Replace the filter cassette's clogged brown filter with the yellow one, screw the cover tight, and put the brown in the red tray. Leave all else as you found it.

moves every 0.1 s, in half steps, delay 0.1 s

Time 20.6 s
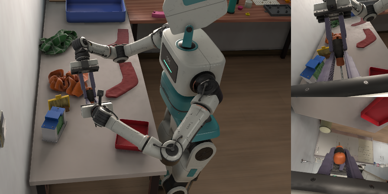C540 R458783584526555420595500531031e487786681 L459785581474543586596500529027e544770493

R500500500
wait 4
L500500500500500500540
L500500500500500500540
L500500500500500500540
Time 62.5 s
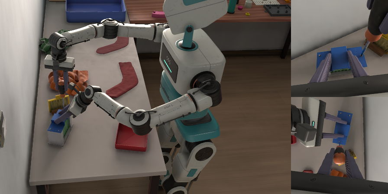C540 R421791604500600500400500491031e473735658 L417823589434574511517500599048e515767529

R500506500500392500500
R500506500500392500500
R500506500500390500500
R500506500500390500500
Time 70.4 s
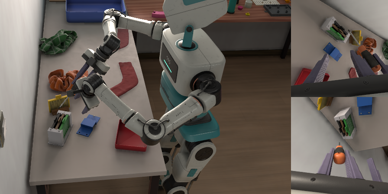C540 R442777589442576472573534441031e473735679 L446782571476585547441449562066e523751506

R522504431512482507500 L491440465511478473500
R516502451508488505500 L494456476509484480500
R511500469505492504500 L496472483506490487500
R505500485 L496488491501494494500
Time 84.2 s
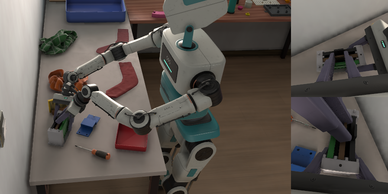C540 R419847593489577438401500517067e484782681 L417825588440580510518500598028e515771533

R501528504 L498472501500500500500
L498470504
L498470504
hold
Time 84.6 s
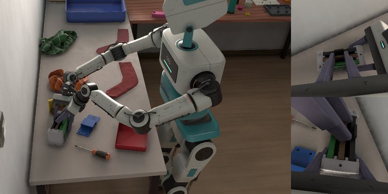C540 R419847592490578438401500516067e484782680 L418824588441580510517500599028e515770534

hold
L501468504
hold
hold
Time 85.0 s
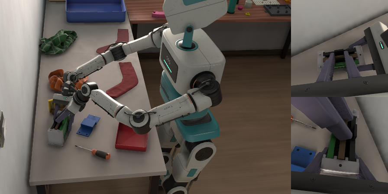C540 R419847592489578438401499516067e484782681 L418823588441580510517501599028e515770533

L499474506
R500526507 L499468506
L499458506
R502524506 L499450506
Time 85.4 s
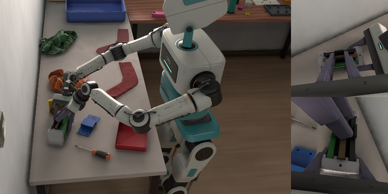C540 R419847592489578438401500516067e484782681 L418821588441580510517501599028e515769533

L498442504
R502522506 L498434504
R502522506506502498500 L499430506
L499432506
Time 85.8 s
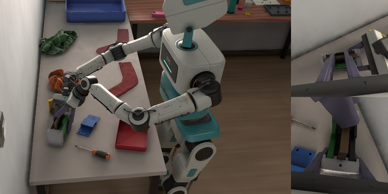C540 R419847592489577438401499517067e484782681 L418812588442581510517501598028e513764532

L501436504
L499440503
R504522507 L499442503
R504518507504500499500 L503454501
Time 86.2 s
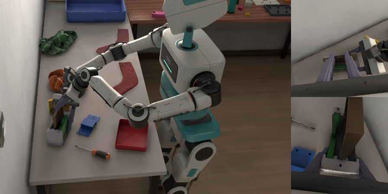C540 R419847592489577438402500518067e484782680 L417798589440579511518500598028e512759532

R503514505 L501484494
R505508504503498501500 L499490496
R505506504
R504502502 L500500500
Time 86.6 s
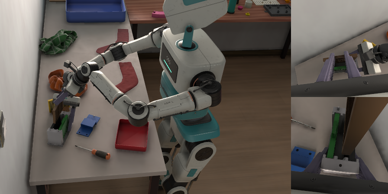C540 R419847593489578438402500518067e484782681 L418795588440579511518500598028e512757531

L500502500
hold
hold
R501502502502500499516
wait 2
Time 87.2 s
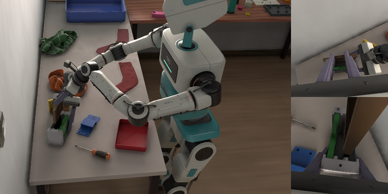C540 R419847593489578438402500518067e485783681 L418795588440580510518500598028e512757531

hold
hold
R498502501500500500500
R498498504 L507502500503498498500
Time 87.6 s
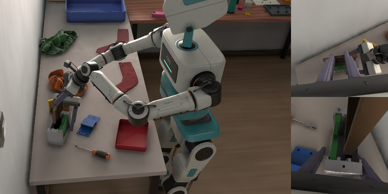C540 R420847593489578438402500518083e485782681 L418795588440580510518500598028e512757531

R499490510 L519502500511494495500
R502476518 L539504498521488491500
R504460528 L561518498531480485500
R508448542502506499500 L582522497541474478500
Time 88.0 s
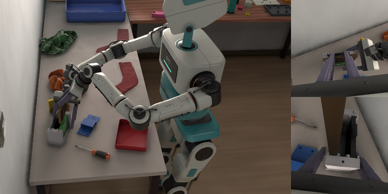C540 R420842597489578438402500518083e485781687 L426797588445582517508484598028e515761525

R512440554503512498500 L599522498548468471500
R515434564503516498500 L606526498550464467500
R520430571505522497500 L609534498550464463500
R522430574507528496500 L608540497548464459500
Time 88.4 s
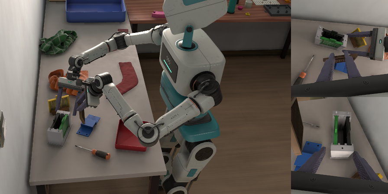C540 R424828611482580443405501531083e488774703 L449803587458584535475452584028e526774513

R521428577505530497500 L606542498545464456500
R523428578504530495500 L604544499543466453500
R523428578504530495500 L606544498539466450500
R521428577503532498500 L605546496535466448500
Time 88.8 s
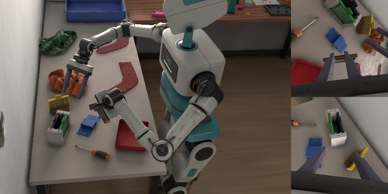C540 R429812628471583451415501552083e496764719 L472812586475581553437445555028e542786505

R523428578503532498500 L602550498534468447500
R521428580503532498500 L599554498532468443500
R521428580502532499500 L596558497528470441500
R521432572502530499500 L586556496524474446500
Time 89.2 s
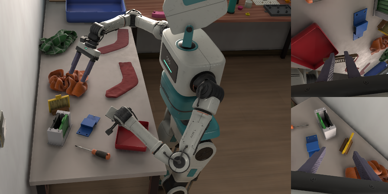C540 R434796646461584462431500572083e505754731 L494824585493573568408470524028e560794500

R518440565502526499500 L574550497520478451500
R514454551500520500500 L558540498514482460500
R510470534500512500500 L539528498509488473500
R505484518500506500500 L521516499505494485500
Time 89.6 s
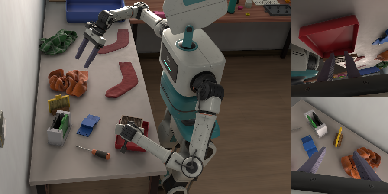C540 R438785657455584469443500582083e513747736 L507833584504566575400497508028e571797499

R500494507 L507506500
hold
hold
hold
L499506498
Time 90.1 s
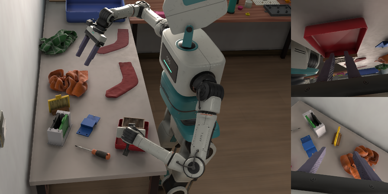C540 R438785658455584469443500583083e514747737 L508834584506565576400500508028e572797499

L501514497
L501526497
L501536497
L501538497
